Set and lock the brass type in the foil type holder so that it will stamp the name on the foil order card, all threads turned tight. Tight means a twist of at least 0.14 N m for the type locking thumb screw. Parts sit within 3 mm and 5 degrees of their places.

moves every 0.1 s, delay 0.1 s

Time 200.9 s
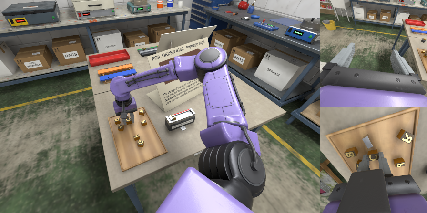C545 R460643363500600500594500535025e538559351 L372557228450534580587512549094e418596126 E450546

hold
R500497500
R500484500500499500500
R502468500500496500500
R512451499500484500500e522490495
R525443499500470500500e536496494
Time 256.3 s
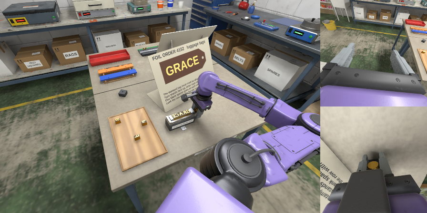C545 R545642374497600507541508409029e602584306 L372557228450534580587512549094e418596127 E450546

R499487505
R499478504
R500473503
R502479500
R504489495
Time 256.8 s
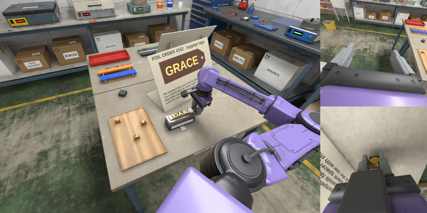C545 R544635375497600507542508409030e601583308 L372557229450534580587512549094e418596127 E450546

R504502494
R502514495
R500521498
R499526499e500508499
R499521502
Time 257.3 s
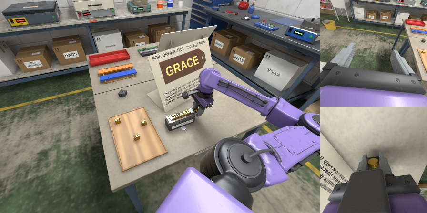C545 R545640374496600508541509409030e602584306 L372557228450534580587512549094e418596126 E450546

R498512506
R499498508
R498487506
R499478504
R500474503
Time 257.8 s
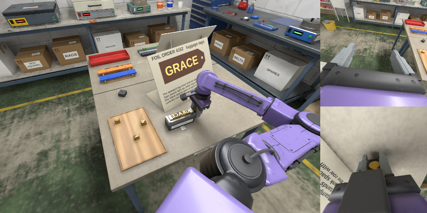C545 R544639375497600507541508409030e601585309 L372557229450534580587512549094e418596127 E450546

R501478503
R501486503
hold
hold
hold
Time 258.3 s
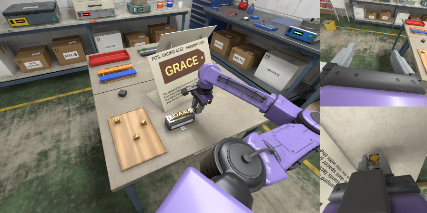C545 R544634375497600507542507409030e601583309 L372557229450534580587512549094e418596127 E450546

hold
R501500498
R502503494
R502511494
R500517497
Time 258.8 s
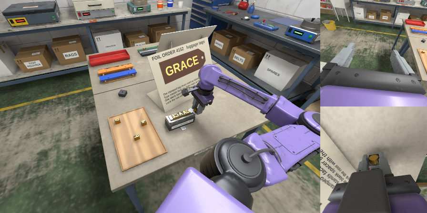C545 R545635373497600507541508409030e602584306 L372557228450534580587512549094e418596126 E450546

R498514503
R496505507
R497492507e496501509
R499483503
R502484497
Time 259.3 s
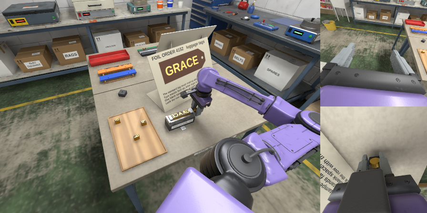C545 R544637375497600507541508409030e601584308 L372557229450534580587512549094e418596127 E450545

R503493494
R503508494
R501517498
R498515503
R497506507
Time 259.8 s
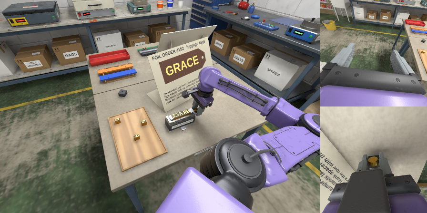C545 R545638374497600508541508409029e602584306 L372557229450534580587512549094e418596126 E450546

R497492507
R499483503
R500485500
R500493498500500501489
R500500498
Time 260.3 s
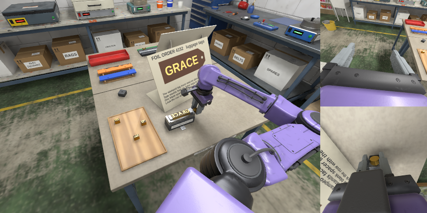C545 R544635374497600507542507409025e601583308 L372557229450534580587512549094e418596127 E450546

hold
hold
R499501500501500500492
hold
hold
R499501500500500500500
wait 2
R499501500493500497500
R499501499486500493500
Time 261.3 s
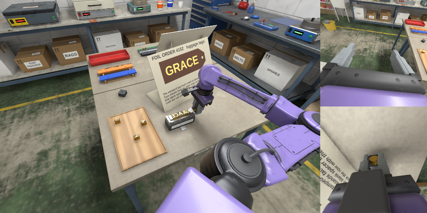C545 R544634374497600506541506409024e601583308 L372557229450534580587512549094e418596127 E450546

R500501499480500491500
R499501499478500490500
R500500499479500490500
R500500499480500490500
R500500499486500493500
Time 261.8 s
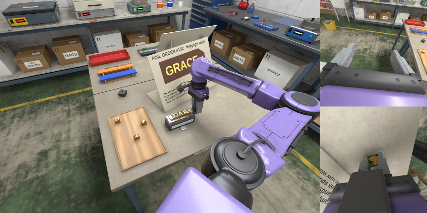C545 R545634374511596475540472413025e593576323 L372557228450534580587512549094e418596126 E450546

hold
R499500500497500499500
hold
hold
R500500500499500500516
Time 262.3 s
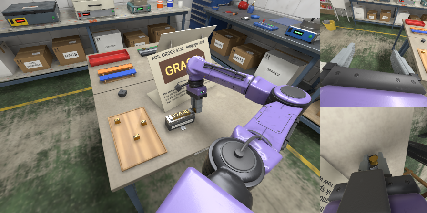C545 R544635374514594469539466414024e590576326 L372557229450534580587512549094e418596127 E450546

hold
hold
hold
hold
hold
R498486504500500499520
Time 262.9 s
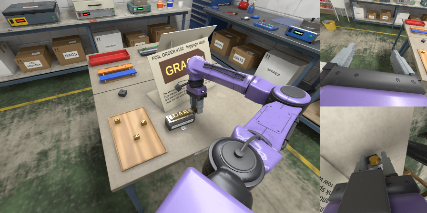C545 R545635374514594468539466415040e590576326 L372557229450534580587512549094e418596126 E450546

R496471509503500500500
R494454515518499502500
R494445517535498505500e520508474 Le500501500
R496440515547498506500e527518461
R497442510549498507500
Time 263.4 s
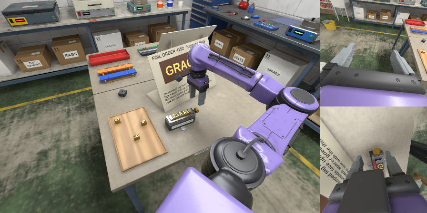C545 R543616379510599502542497409060e595578320 L372557229450534580587512549094e418596126 E450545

R498451507540498506500
R498463505528499504500
R499479504515499502500
R500491502
R500498500501500500500
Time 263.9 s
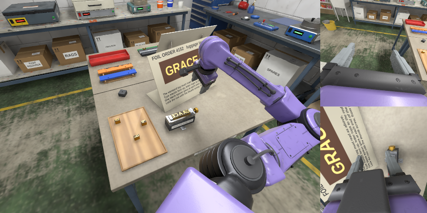C545 R542601382504591542542536417060e600584310 L372557229450534580587512549094e418596126 E450546

hold
R500500500
hold
hold
hold
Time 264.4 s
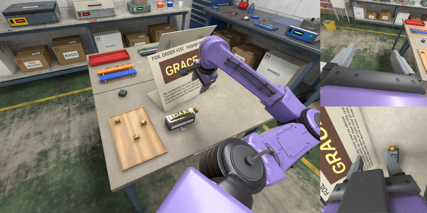C545 R542601382504591541542536417060e600584311 L372557228450534580587512549094e418596127 E450546

hold
hold
hold
hold
hold
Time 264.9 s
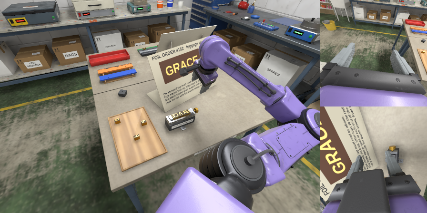C545 R542601382504591541542536417060e600584311 L372557228450534580587512549094e418596127 E450546

hold
hold
hold
hold
hold
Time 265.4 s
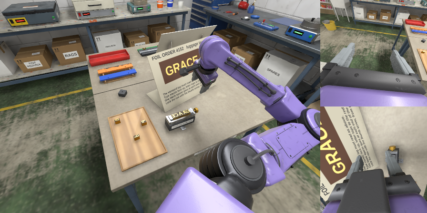C545 R542601382504591541542536417060e600584311 L372557228450534580587512549094e418596127 E450546

done
